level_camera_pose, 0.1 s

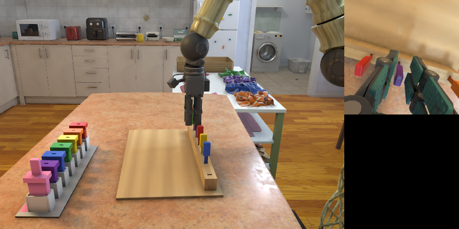R 71 343 921, 1 100 0, -6 0 100, 23. Base. Camera 454, 0 34 94, 100 -1 0
R518586480501600500494500600023 B500500500

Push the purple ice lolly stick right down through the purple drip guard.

R518588480501600500494500600023
